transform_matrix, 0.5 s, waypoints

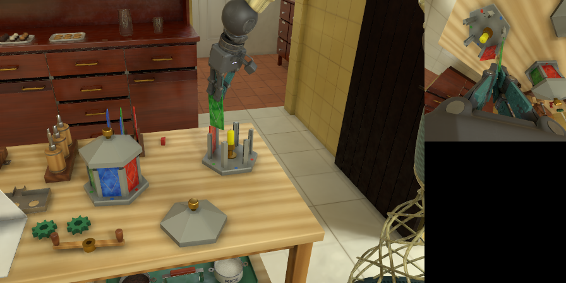R 702 -200 257, 24 -27 -93, 72 69 -1, 3. Camera 682 757 641, 3 -87 -50, -100 -3 0
matrix: -0.650 0.719 0.244 0.702 0.667 0.695 -0.269 -0.200 -0.363 -0.012 -0.932 0.257; gripper: 0.003

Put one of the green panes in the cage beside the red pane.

matrix: -0.665 0.720 0.199 0.708 0.684 0.694 -0.223 -0.208 -0.299 -0.012 -0.954 0.226; gripper: 0.000
